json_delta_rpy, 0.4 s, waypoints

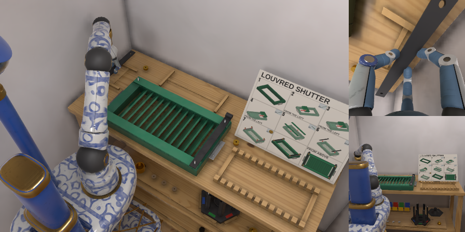R 518 310 59, 0 0 -100, 2 100 0, 37, tips 0 -23 148, 23 15 147, -24 16 147. Base. Camera -328 -629 1220, 51 36 -78, 54 -84 -3

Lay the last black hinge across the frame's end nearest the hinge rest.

{"arm": {"position": {"x": -25.4, "y": -49.9, "z": 43.7}, "rotation": {"roll": 0.1, "pitch": 0.0, "yaw": -13.4}, "grip": 0.16, "thumb": {"thumb_x": 0.0, "thumb_y": 16.4, "thumb_z": -7.1}, "index": {"index_x": -5.6, "index_y": -11.7, "index_z": -3.7}, "middle": {"middle_x": 5.1, "middle_y": -11.6, "middle_z": -3.1}}}
